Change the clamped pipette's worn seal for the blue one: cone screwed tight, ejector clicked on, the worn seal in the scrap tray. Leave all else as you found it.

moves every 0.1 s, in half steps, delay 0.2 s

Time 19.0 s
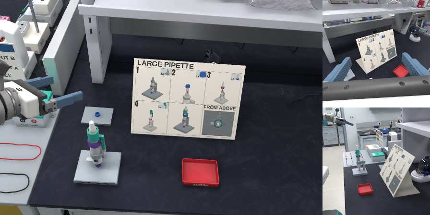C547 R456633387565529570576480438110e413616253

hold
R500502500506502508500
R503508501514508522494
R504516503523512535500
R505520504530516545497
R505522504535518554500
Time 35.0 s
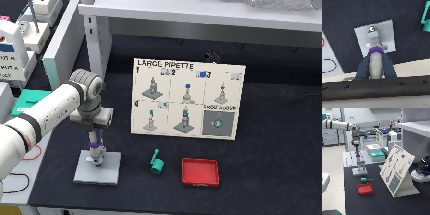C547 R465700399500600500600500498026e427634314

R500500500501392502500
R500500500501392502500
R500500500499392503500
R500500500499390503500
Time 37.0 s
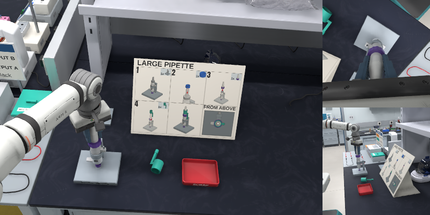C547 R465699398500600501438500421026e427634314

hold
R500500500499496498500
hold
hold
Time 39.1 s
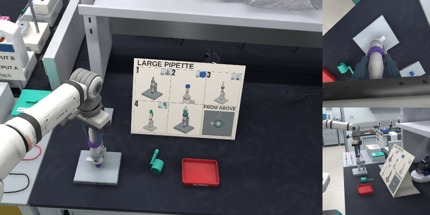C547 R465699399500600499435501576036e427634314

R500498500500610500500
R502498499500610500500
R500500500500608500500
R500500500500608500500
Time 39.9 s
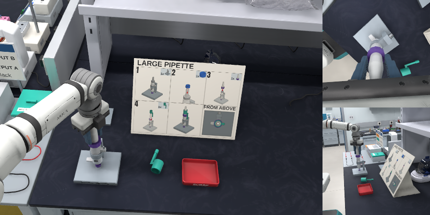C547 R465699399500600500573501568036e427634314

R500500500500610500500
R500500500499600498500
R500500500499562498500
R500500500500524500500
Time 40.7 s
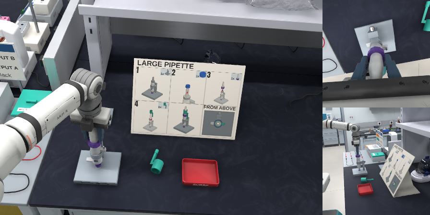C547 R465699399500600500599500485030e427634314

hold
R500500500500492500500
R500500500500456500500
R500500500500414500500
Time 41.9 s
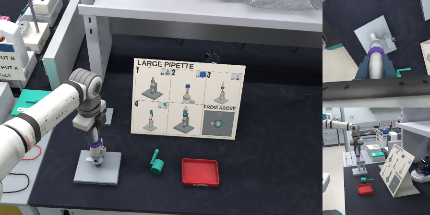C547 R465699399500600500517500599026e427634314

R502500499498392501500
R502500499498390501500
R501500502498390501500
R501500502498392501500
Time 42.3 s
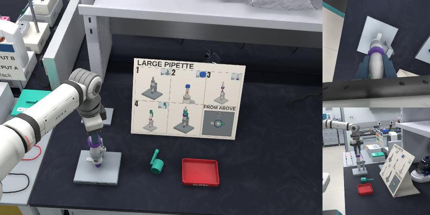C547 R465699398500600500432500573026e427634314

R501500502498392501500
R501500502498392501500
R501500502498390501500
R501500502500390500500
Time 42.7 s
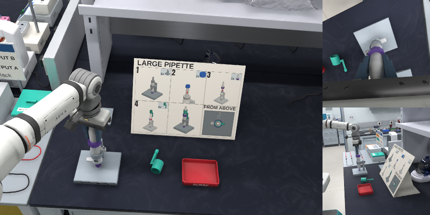C547 R465699398500600500401500511026e427634314

R501500502500392500500
R501500502500392500500
R500500500500390500500
R500500500500398500500
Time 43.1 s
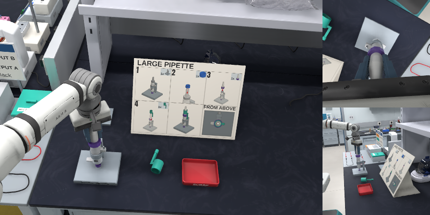C547 R465699398500600500424501436026e427634314

R500500500500436500500
hold
hold
hold
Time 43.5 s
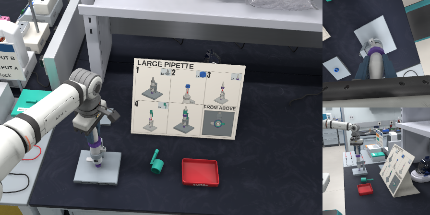C547 R465699398500600501463501407026e427634314

R498500501500500500510
hold
hold
hold
R502500499500524500500
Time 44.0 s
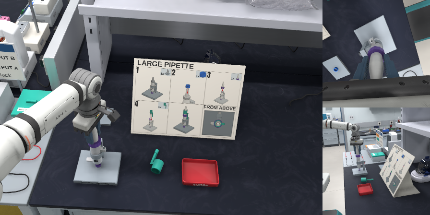C547 R465699399500600500463501407036e427634314

R502500499500568500500
R500500500500598500500
R500500500500608500500
R500500500500608500500
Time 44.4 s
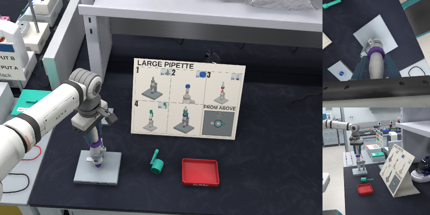C547 R465699399500600500435501424036e427634314

R500500500500608500500
R500500500498608501500
R500498500498610501500
R500500500500610500500
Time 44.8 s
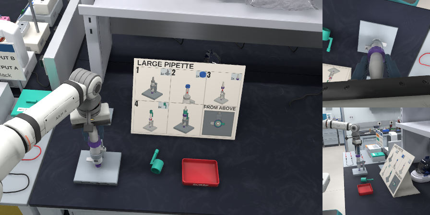C547 R465699399500600500400500505036e427634314

R499500498500608500500
R499500498500608500500
R500500500499608498500
R500498500499608498500
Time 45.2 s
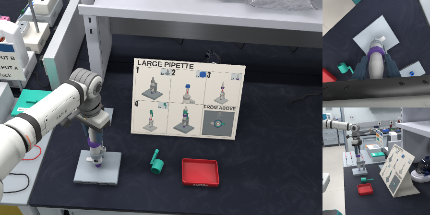C547 R465699398500600500428500569036e427634314

R500498500500608500500
R500500500500610500500
R500500500500610500500
R500500500500608500500
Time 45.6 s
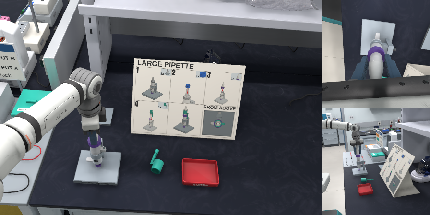C547 R465699398500600500511500599036e427634314

R500500500500608500500
R500500500499608498500
R500500500499608498500
R500498500500608500500
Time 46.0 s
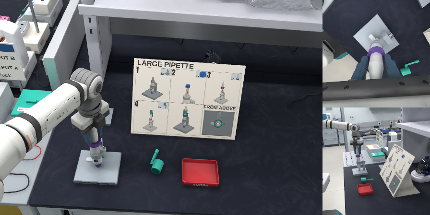C547 R465699399499600500573501568036e427634314

R500498500502610499500
R500500500499586498500
R499500498500542500500
R500500500
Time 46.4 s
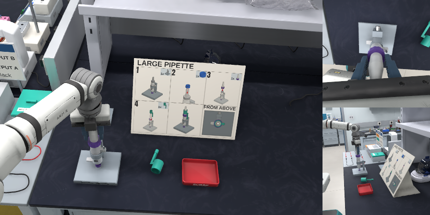C547 R465699399500600500600500495036e427634314

hold
R500500500500498500464
hold
hold
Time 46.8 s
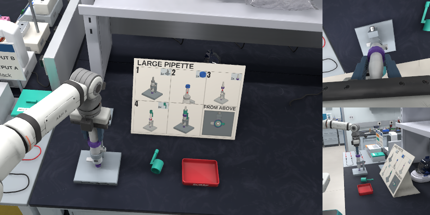C547 R465699399500600500599501485036e427634314

hold
hold
hold
R500500500500476500500
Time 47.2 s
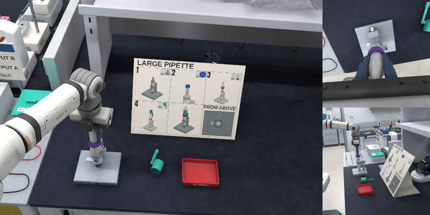C547 R465699399500600500599500485026e427634314

R500500500500432500500
R500500500500402500500
R500500500500392500500
R500500500500392500500
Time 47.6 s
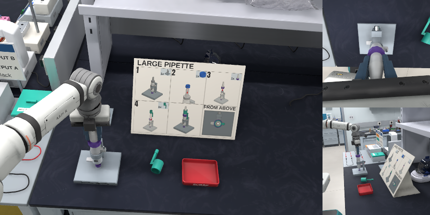C547 R465699399500600500593500537026e427634314

R500500500500392500500
R500500500500392500500
R500500500501390502500
R500500500501390502500
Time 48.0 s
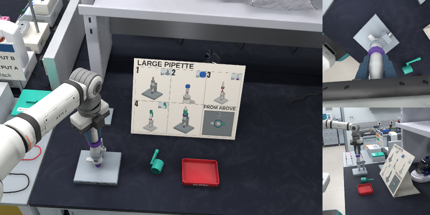C547 R465699398500600500537500593026e427634314

R500500500500392500500
R500500500500392500500
R500500500499392503500
R500500500499390503500
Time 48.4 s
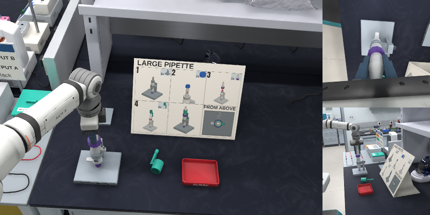C547 R465699398500600500467500594026e427634314

R500500500501390502500
R500500500498392501500
R500500500498392501500
R500500500498392501500
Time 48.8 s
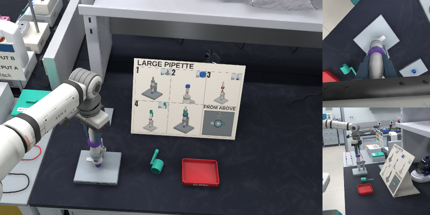C547 R465699398501600500409501541026e427634314

R500500500498390501500
R500500500498390501500
R500500500498392501500
R500500500498392501500
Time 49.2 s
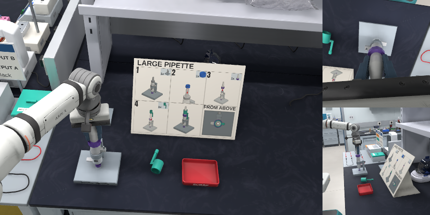C547 R465699399501600500412501452026e427634314

R500500500498390501500
R500500500498416501500
R500500500498460501500
hold
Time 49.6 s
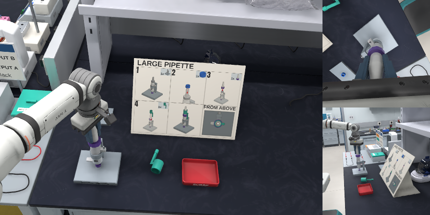C547 R465699399500600501458501409026e427634314

R500500500498498501500
hold
hold
R500500500498500501510
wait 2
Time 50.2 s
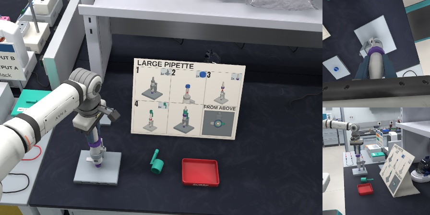C547 R465699399500600501463501407026e427634314

hold
R500500500500524500500
R500500500500568500500
R500498500500598500500
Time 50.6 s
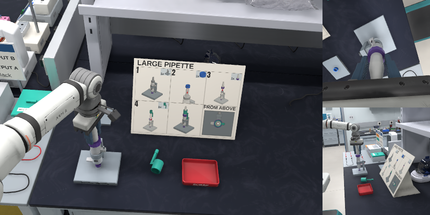C547 R465699399500600500457500410036e427634314

R500498500500608500500
R499500498499608498500
R499500498499608498500
R500500500500608500500
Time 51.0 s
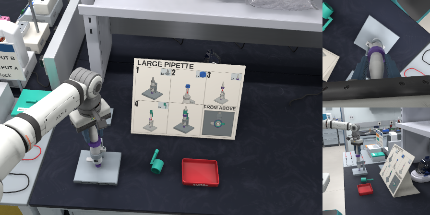C547 R465699399500600500410500456036e427634314

R500500500500610500500
R500500500500610500500
R500500500500608500500
R500500500500608500500
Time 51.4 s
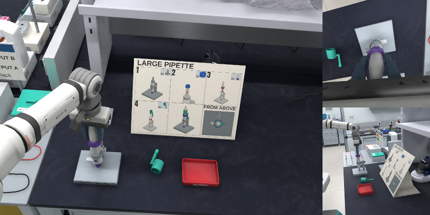C547 R465699399500600500410500545036e427634314

R500500500500608500500
R500498500500608500500
R500498500500610500500
R500500500500610500500
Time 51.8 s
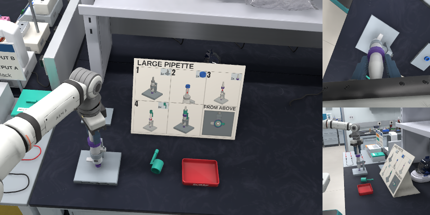C547 R465699399500600500470500596036e427634314

R500500500500608500500
R500500500500608500500
R500500500499608498500
R500500500499608498500
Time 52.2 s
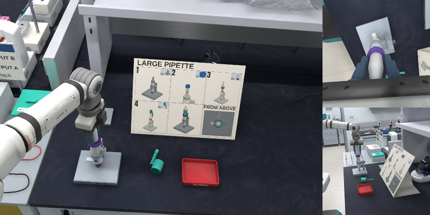C547 R465699399500600500540500592036e427634314

R500500500500608500500
R500500500500610500500
R500498500500610500500
R500498500500584500500
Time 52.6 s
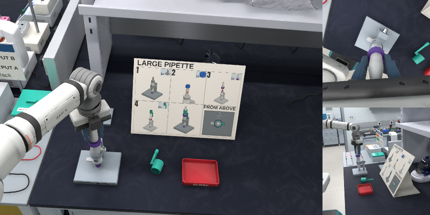C547 R465699399499600500594501534036e427634314

R501500497500540500500
R500500500499510498500
R500500500
R500500500500500500464
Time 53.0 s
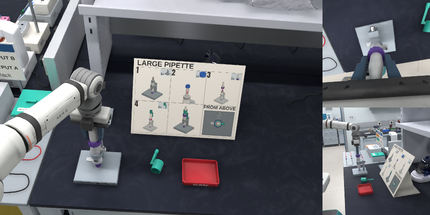C547 R465699398499600500599501485036e427634314

hold
hold
hold
hold
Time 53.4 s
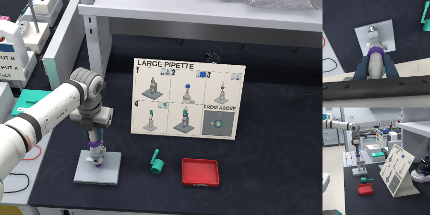C547 R465699399500600500599500485026e427634314

hold
R500498500500476500500
R500498500500432500500
R500496500500402500500
R500496500501394502500
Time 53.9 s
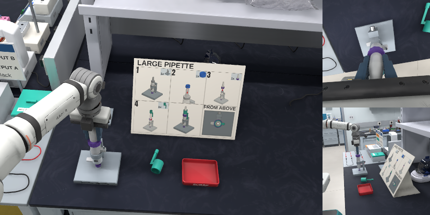C547 R465699399500600500600500508026e427634314

R500494500501392502500
R500494500501392502500
R500494500501392502500
R500494500501392502500
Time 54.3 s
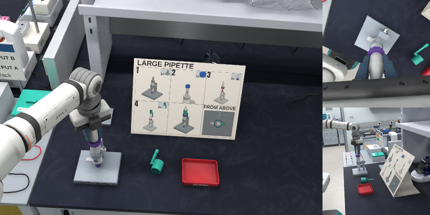C547 R465699399500600500563500577026e427634314

R500494500501392502500
R500494500499392503500
R500494500499392503500
R500494500499392503500
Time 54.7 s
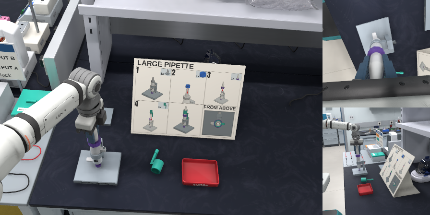C547 R465699398501600500498500600026e427634314

R500494500499392503500
R500494500499392503500
R500494500498392501500
R500494500498392501500
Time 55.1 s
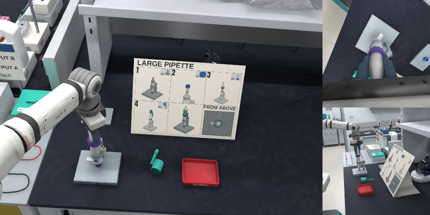C547 R465699398501600501420500560026e426634314

R500494500498392501500
R500494500498392501500
R500494500498392501500
R500494500498392501500
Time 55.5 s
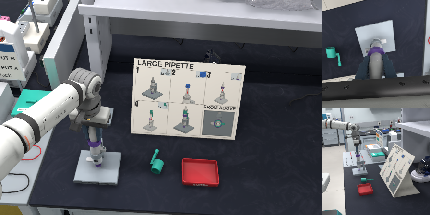C547 R465698398500600501401501484026e426634313

R500494500498390501500
R500494500498390501500
R500494500498392501500
R500494500497392499500
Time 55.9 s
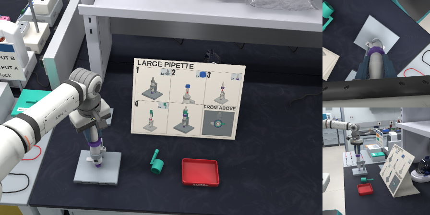C547 R465698399500600501444501417026e427634314

R500494500499392498500
R500494500500392500500
R500494500500392500500
R500494500500392500500
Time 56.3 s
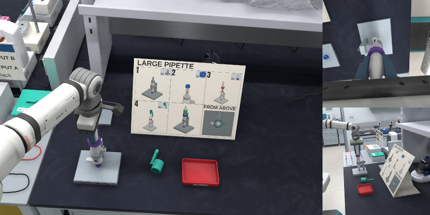C547 R465698399500600501521501402026e427634314

R500494500500416500500
R500496500500460500500
R500500500500490500500
hold
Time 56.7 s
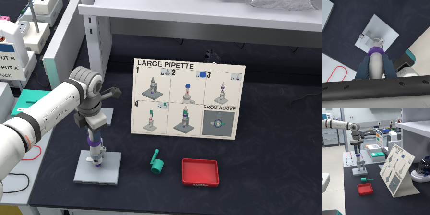C547 R465697399500600500571500430026e427634314

hold
R500492500
R500482500
R500464500
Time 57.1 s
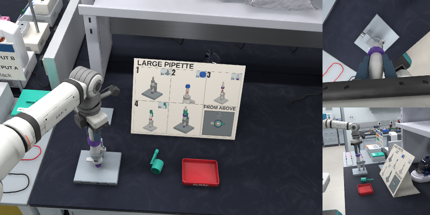C547 R465696399500600500572500430026e427634314

R502448499
R505434497
R516434492500502500500
R541456479500506500500
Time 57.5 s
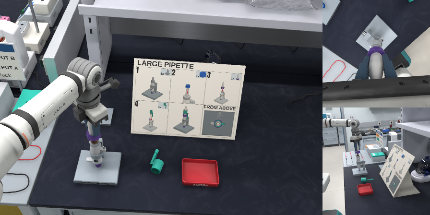C547 R466685398500600501572500430026e427634314

R564486467500510500500
R576512463498510501500
R574530464497510499500
R567554468499510498500
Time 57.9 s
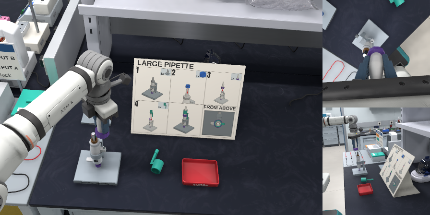C547 R479683391499600500567501426026e430635313

R559570470502510499500
R553578472502510499500
R553578472499510498500
R552580473499510498500
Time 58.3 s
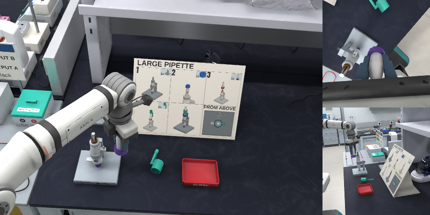C547 R491696386499600501562501421026e434635312

R546582476500510500500
R530586484500508500500
R514588493499508498500
R505588497499506498500
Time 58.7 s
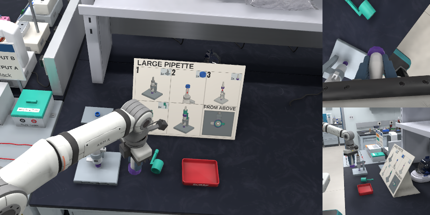C547 R501717381499600500555500417026e439637314

R502582499502504499500
R499568498502504499500
R497550499500504500500
R498534501
